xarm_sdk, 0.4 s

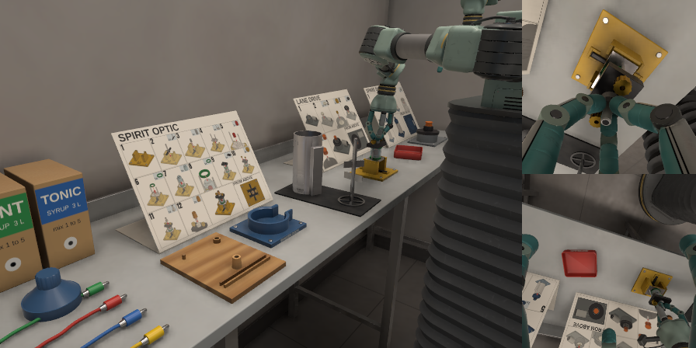R 393 -382 371, 0 0 -100, 0 100 0, 142, tips 0 -82 147, 71 41 147, -71 41 147. L 528 -88 143, 4 11 -99, -31 -94 -11, 7, tips 0 9 146, 10 -6 148, -11 -6 147. Base. Camera -298 1084 458, 75 -58 -32, -61 -79 -1
right.set_servo_cartesian([392.8, -382.5, 371.1, 179.8, 0.0, 180.0])
right.set_gripper_position(850)
right.move_thumb(0.0, -81.8, 146.7)
right.move_index(70.7, 40.8, 146.7)
right.move_middle(-70.7, 40.8, 146.7)
left.set_servo_cartesian([527.7, -88.3, 142.5, -173.4, -0.3, -18.2])
left.set_gripper_position(40)
left.move_thumb(0.0, 9.3, 145.9)
left.move_index(10.1, -6.4, 147.8)
left.move_middle(-10.9, -6.4, 147.3)
base.move(0.0, 0.0, 0.0)

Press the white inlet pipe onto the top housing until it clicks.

right.set_servo_cartesian([394.3, -382.9, 370.7, 179.9, -0.1, 180.0])
left.set_servo_cartesian([528.3, -88.5, 146.7, -173.5, 0.0, -18.2])
left.set_gripper_position(0)
left.move_thumb(0.0, -2.0, 140.1)
left.move_index(-8.7, 5.3, 135.7)
left.move_middle(6.4, 3.2, 136.3)
